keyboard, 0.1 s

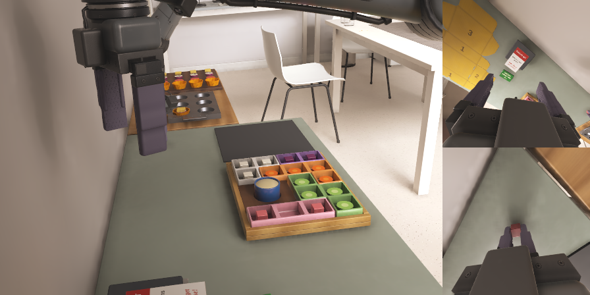R -215 494 1179, 0 100 0, 57 0 82, 20. L -113 180 463, -3 100 -6, -57 3 82, 94. Base. Camera 517, -3 41 91, 100 7 0

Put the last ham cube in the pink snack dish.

R> r3 x1
